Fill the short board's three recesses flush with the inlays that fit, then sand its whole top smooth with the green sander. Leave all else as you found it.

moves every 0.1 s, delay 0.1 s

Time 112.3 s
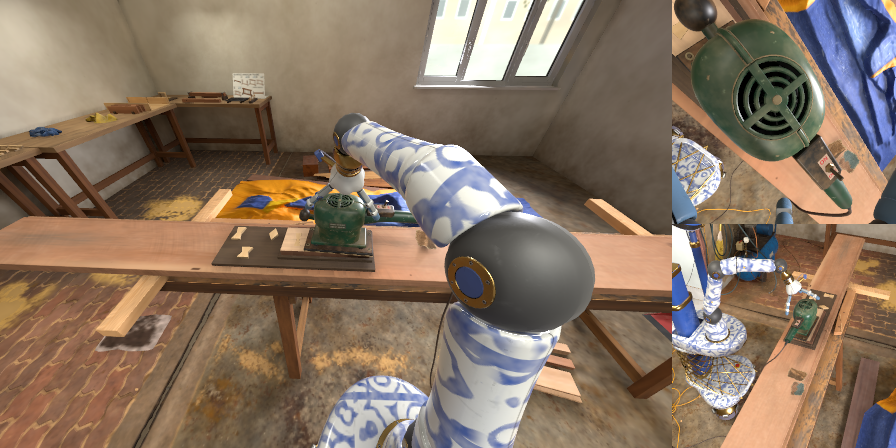C539 R498585388499586552592481533142t500391627i594555630m404555628e529534280 E501539

R495510489
hold
hold
hold
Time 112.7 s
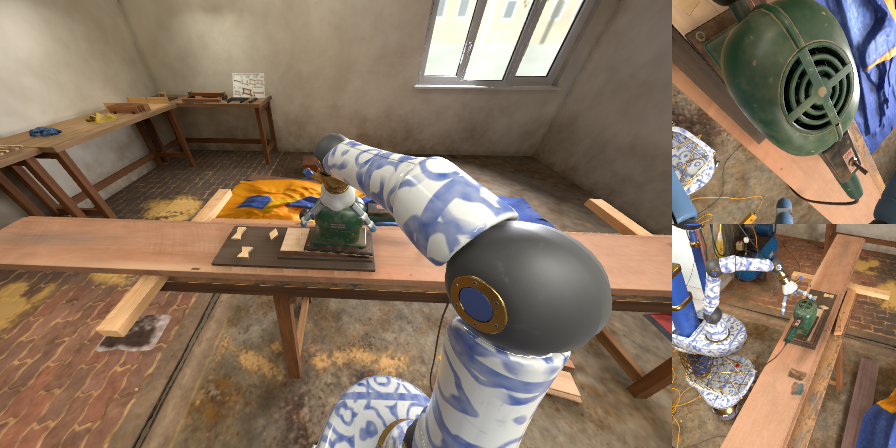C539 R495590382505586551590474534142t500391627i594555630m404555628e528533277 E501539

hold
hold
hold
R500500500
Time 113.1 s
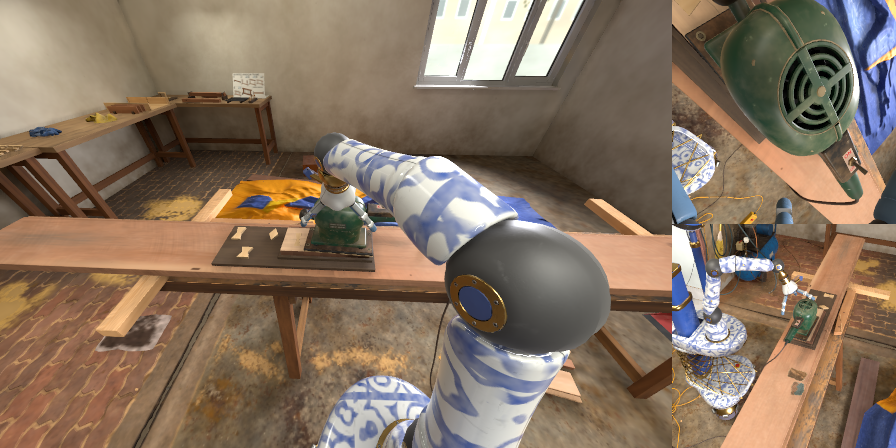C539 R495590382505586551590474534142t500391627i594555630m404555628e528533277 E501539

hold
R500504503t500505505i495497504m505497504
R501513508t500511509i490494508m511494508
R501521512t500511509i489493508m511494508
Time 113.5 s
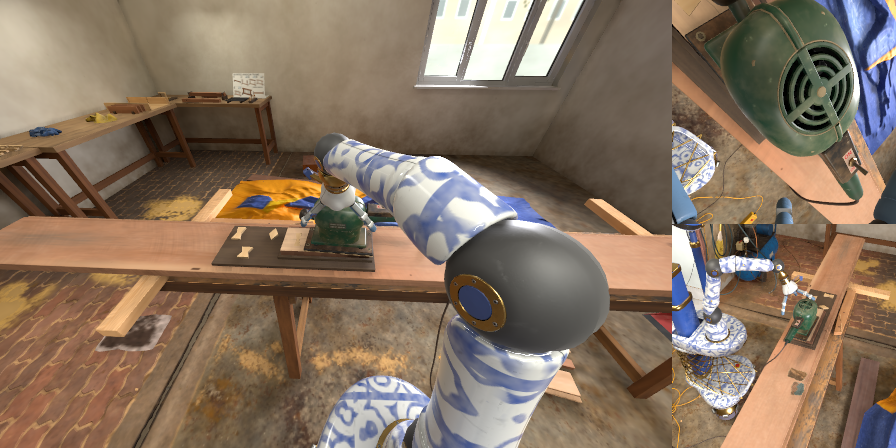C539 R495591382505586551590474534142t500392628i593554630m405555629e528533277 E501539

R501524514t500512509i491494507m510494507
R501523513t500512508i493496505m508495506
R501521512500499500500t500512507i490495507m510494507
R501516509t500511506i489494507m510494507
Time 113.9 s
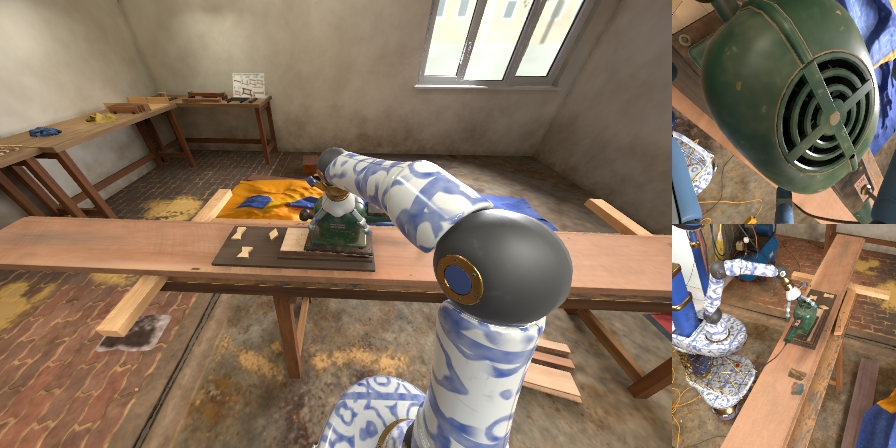C539 R496600388505586551590474534142t500407640i582547639m418547639e528535283 E501539

R501508505t500508504i490494506m509495506
Rt500506502i501500499m509495503
Rt500497498m509495502
Rt500492496m510494500
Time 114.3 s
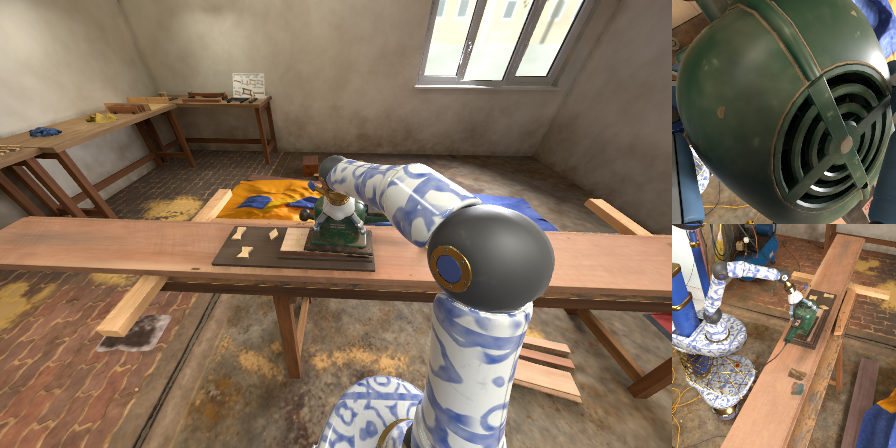C539 R496604390505586551590474535142t500418646i577545642m429541646e528536286 E501539

Rm511494500
Rt500511504i485491507m515491504
Rt500529509i465480511m534481504
Rt500542507i448470507m551471497
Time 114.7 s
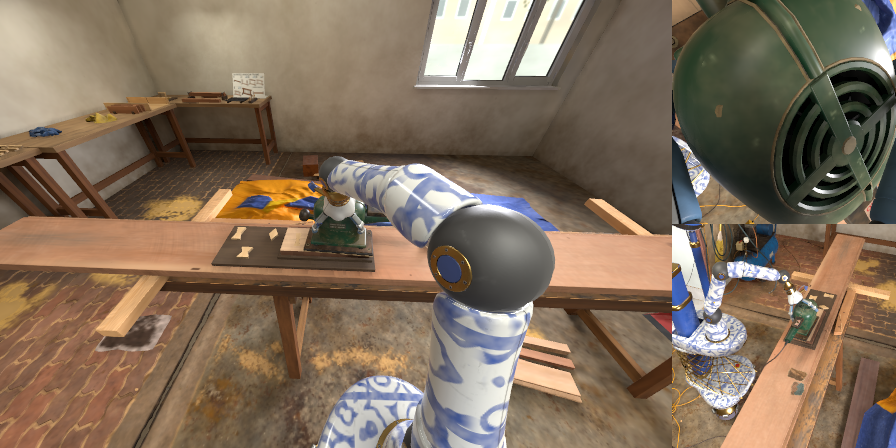C539 R496604390505586551590474535142t500414644i578545641m437536646e528536286 E501539

Rm552471495
Ri453472506m552471495
Rm553471495
hold
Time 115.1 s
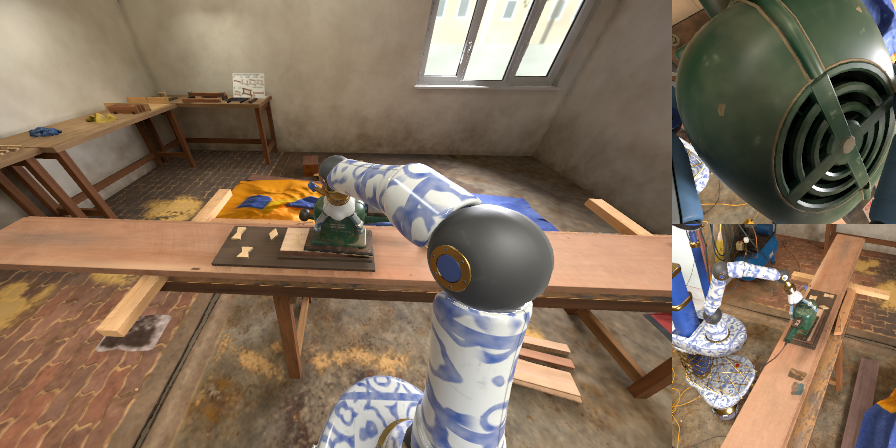C539 R496604390505586551590474536140t500421646i572543643m438535647e528536286 E501539

hold
R499494501m552472495
R499487501
R499480500
R499474499t500536505i454471506m552474496
R500476498
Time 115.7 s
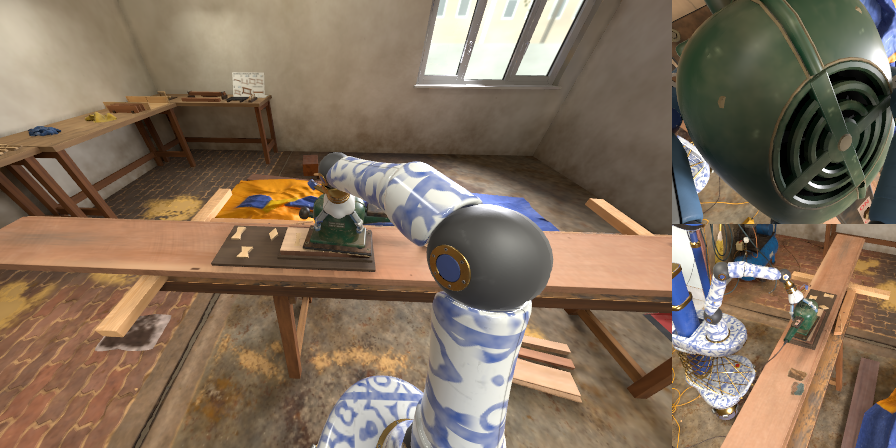C539 R496603390505587550590475535139t500420646i570543644m436530647e528536286 E501539

hold
R500490497
hold
hold
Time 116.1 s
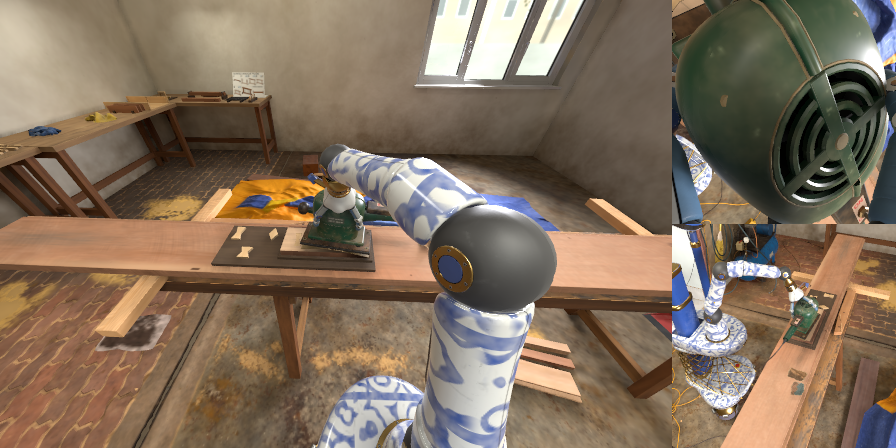C539 R496599390503586550591476535140t500418646i568543645m433528647e528536285 E501539

R501491497
hold
hold
hold
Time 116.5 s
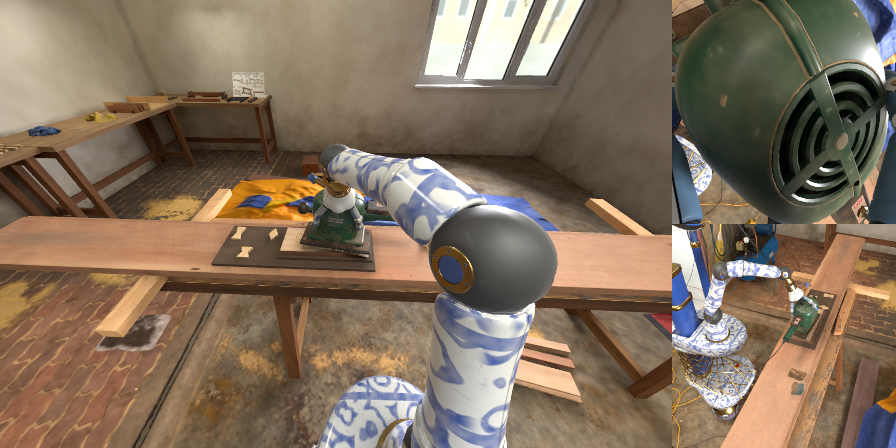C539 R496599390503586550591476535140t500418645i568544644m433527647e528535285 E501539

hold
hold
hold
hold
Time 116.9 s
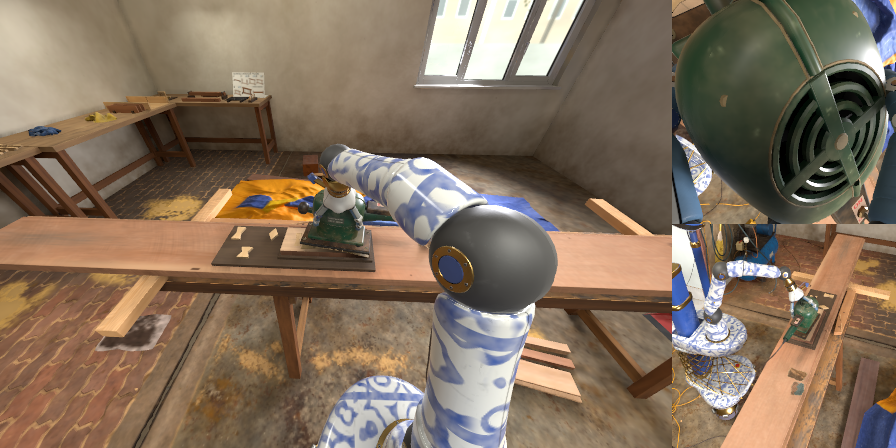C539 R496599391503586550591476535140t500418645i568544644m433527647e528535285 E501539

hold
hold
R511484496501500498500
R524479495
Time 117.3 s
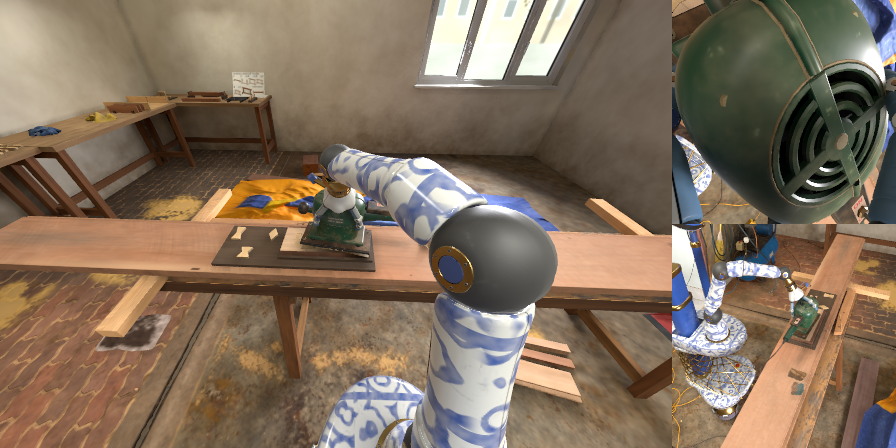C539 R496599391503586550591476535140t500418645i568544644m433527647e528535285 E501539

R543480493501499498500
R556480489
R565484489501499497500
R566487490501499497500
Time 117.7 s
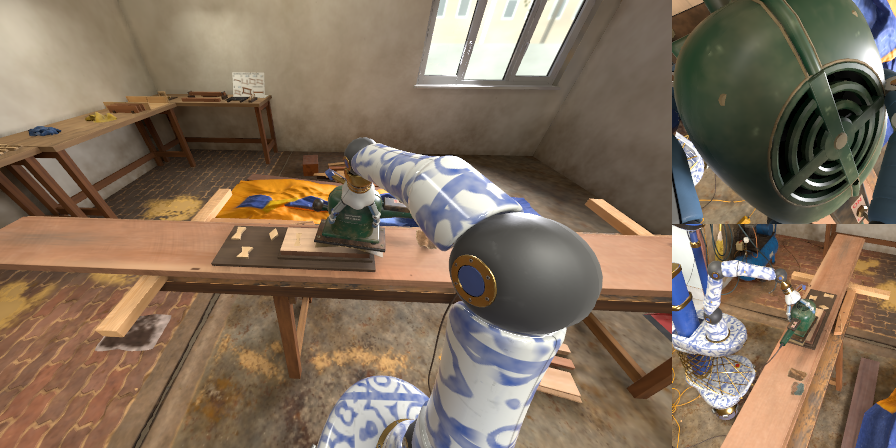C539 R511595389503586551590476536140t500418645i568543645m433526647e531533278 E501539

R565492492501499497500
R563492493501499498500
R564491491501499498500
R564492491501499497500
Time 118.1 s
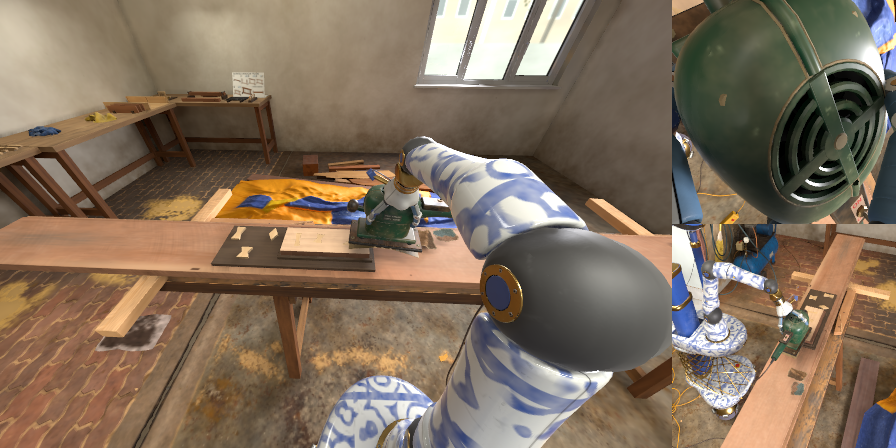C539 R539593387503586551589474538140t500418645i567543645m433526647e535532273 E501539

R564491491501499496500
R564491492501499496500
R563490492501499497500
R563491492501499497500e522505509
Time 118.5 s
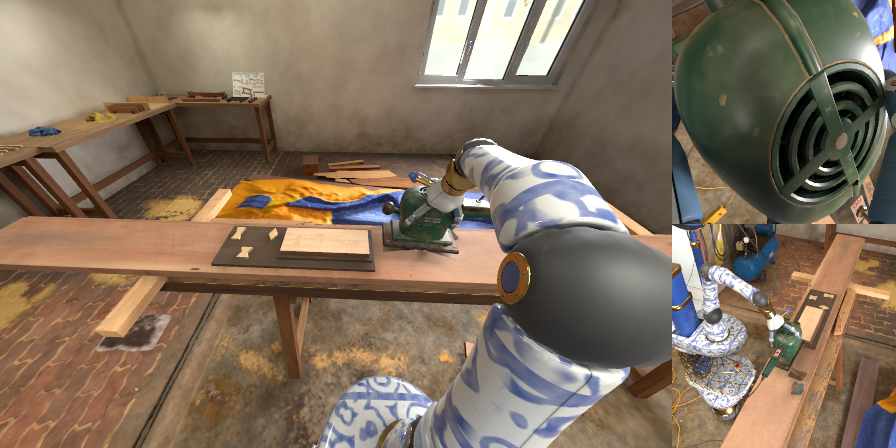C539 R566593385504586552588473539140t500418645i568543645m433526647e539533274 E501539

R563491492502499497500e525506509
R564490491502499497500e526507511
R563490492502498497500
R563490492
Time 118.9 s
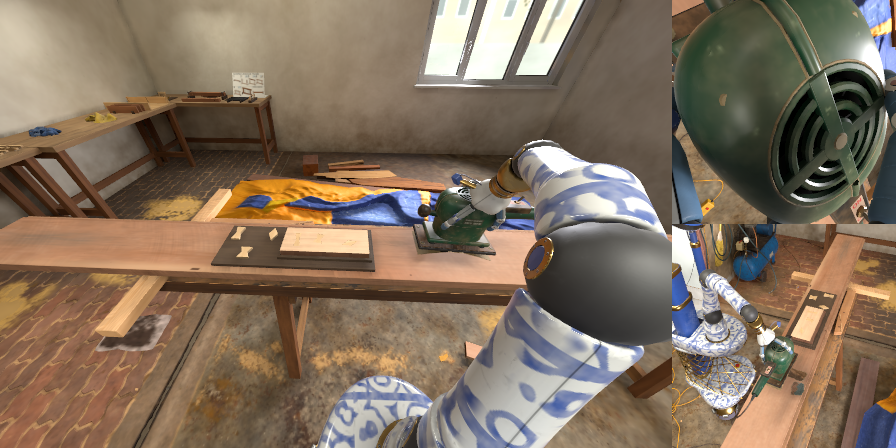C539 R593593383503586552587472541140t500418645i567543645m433526647e550536279 E501539

R562491492502499497500
R559492493502499496500
R544501494
R526511496
